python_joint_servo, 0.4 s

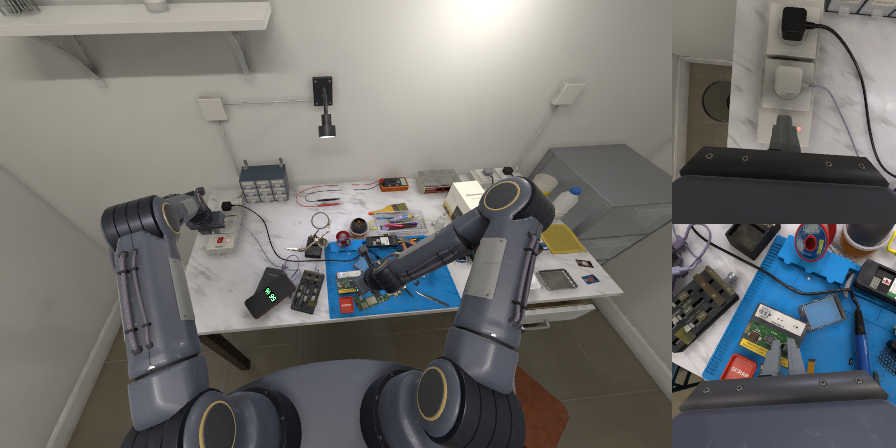R joints 22 59 20 122 -149 31 99, 446 -128 47, 43 22 -87, 50 -87 2, 9. L joints 9 65 -19 56 3 34 -20, 683 374 88, 34 4 -94, 0 -100 -4, 0. Torso joints 568. Base. Head -6 50. Camera 51 -8 828, 64 -7 -77, -10 -99 0
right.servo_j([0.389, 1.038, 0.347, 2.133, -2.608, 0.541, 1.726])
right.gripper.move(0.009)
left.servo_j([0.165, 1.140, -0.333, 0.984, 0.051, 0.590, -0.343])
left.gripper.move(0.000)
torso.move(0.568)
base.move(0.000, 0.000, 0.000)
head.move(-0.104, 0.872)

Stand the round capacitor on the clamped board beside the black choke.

right.servo_j([0.395, 1.061, 0.339, 2.126, -2.650, 0.551, 1.742])
right.gripper.move(0.006)
left.servo_j([0.165, 1.139, -0.333, 0.985, 0.051, 0.590, -0.343])
head.move(-0.106, 0.870)
